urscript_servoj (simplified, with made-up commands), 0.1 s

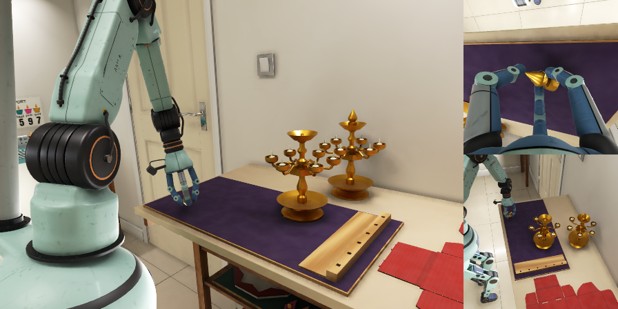R joints -24 20 128 -30 34 0, 318 95 56, -1 -24 -97, 63 75 -19, 33, tips 0 -37 147, 17 7 150, -18 7 150. Torso joints 245. Base. Camera -299 -571 418, 76 60 -25, 60 -79 -6
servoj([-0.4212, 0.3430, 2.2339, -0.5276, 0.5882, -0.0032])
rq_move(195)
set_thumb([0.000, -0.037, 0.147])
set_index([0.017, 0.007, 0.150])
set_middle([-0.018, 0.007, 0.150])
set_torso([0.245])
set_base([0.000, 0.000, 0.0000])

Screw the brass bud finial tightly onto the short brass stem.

servoj([-0.4760, 0.4011, 2.1539, -0.5915, 0.7393, 0.0277])
rq_move(221)
set_index([0.006, 0.005, 0.146])
set_middle([-0.007, 0.005, 0.147])
